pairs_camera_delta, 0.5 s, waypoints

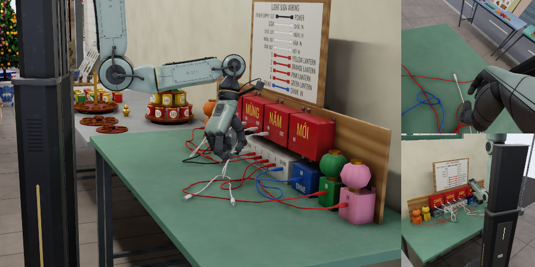R 100 65 1611, 33 89 31, -69 45 -56, 8, tips 23 37 128, 23 76 131, 8 52 90, -14 49 80. Base. Camera 546, 2 -97 -23

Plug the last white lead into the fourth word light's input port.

position x=-9 y=+78 z=-61 rotation rx=-4.8 ry=+27.8 rz=+17.0 grip=+1 thumb thumb_x=+0 thumb_y=+0 thumb_z=+0 index index_x=+0 index_y=+0 index_z=+0 middle middle_x=+0 middle_y=+0 middle_z=+0 ring ring_x=+0 ring_y=+0 ring_z=+0 | base forward=+0 left=+0 turn_left=+0.0
